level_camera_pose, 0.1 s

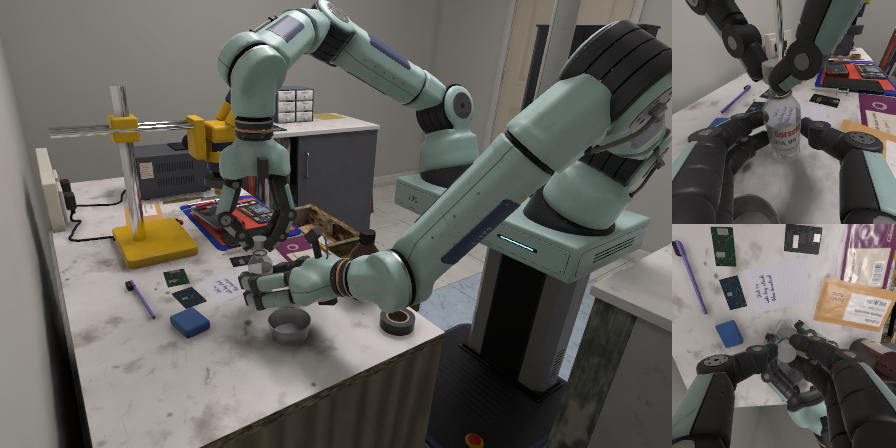R -123 321 680, 0 100 0, 90 0 44, 11, tips 0 -18 175, 15 16 178, -15 16 178. L -114 402 679, -78 35 53, 56 0 83, 36, tips 0 29 176, 15 -29 178, -15 -29 177. Camera 459, 2 39 92, 100 -5 0
R469580420500600500590500544011t500500500i500500500m500500500 L472601420422535553556500583036t500500500i500500500m500500500

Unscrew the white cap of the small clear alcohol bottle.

R469580420500600500590500544000t500525487i500479491m500478490 L472601420422534553556500583021t500473490i500523492m500523492
